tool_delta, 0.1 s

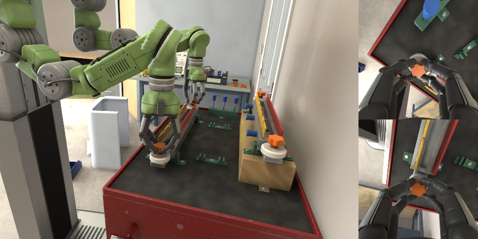R -36 279 516, 0 100 0, 100 0 6, 8, tips 19 -11 146, 18 13 146, -18 12 145, -18 -11 145. L 73 280 932, 0 100 -1, 45 0 -89, 8, tips 19 13 145, 18 -12 145, -18 -12 145, -18 12 145. Base. Camera 1315, 2 37 93, 100 -5 0

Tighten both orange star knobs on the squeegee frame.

R501500499500500559492t500504498i500495498m500495498r500504499 L501499499500500559492t499492497i500513494m500511495r500489495 B500500500
